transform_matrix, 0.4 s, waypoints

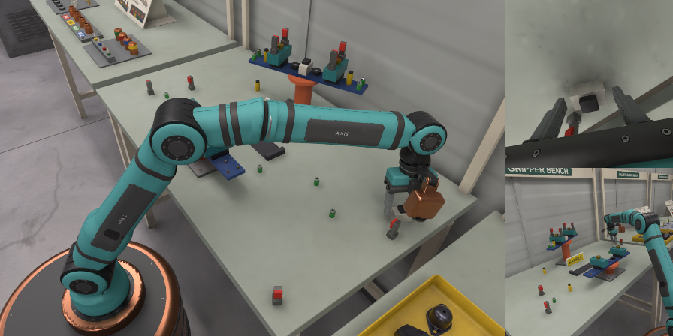R 863 -377 33, -7 -16 -98, 93 -37 0, 72. Base. Camera 221 -806 787, 32 67 -67, 90 -44 0
matrix: 0.360 0.931 -0.065 0.863 0.916 -0.366 -0.162 -0.377 -0.174 -0.001 -0.985 0.033; gripper: 0.072
base: 0.000 0.000 0.000

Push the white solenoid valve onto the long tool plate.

matrix: 0.360 0.931 -0.065 0.863 0.916 -0.366 -0.162 -0.377 -0.175 -0.001 -0.985 0.023
